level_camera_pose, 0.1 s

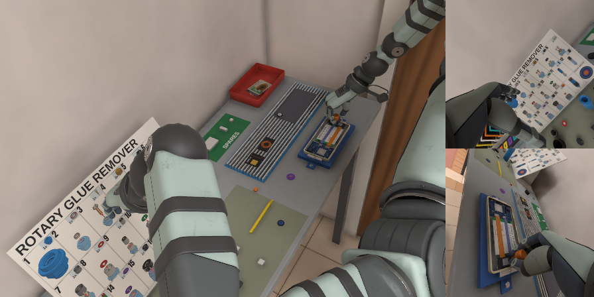R 252 843 911, 1 100 2, -99 1 -11, 0, tips 13 33 104, 21 45 105, 5 39 103, -8 36 47. L -198 549 392, 0 100 0, 84 0 -54, 81, tips 13 10 103, 18 -89 104, 3 -89 105, -11 -90 102. Base. Camera 879, -8 71 70, 99 11 0
R563711478501600502401501489000t500500500i500500500m500500500r500500500 L451637348500600500584500446081t500500500i500500500m500500500r500500500 B500500500

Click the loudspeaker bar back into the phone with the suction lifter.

Rt501510497i498493497m500498498r500499500
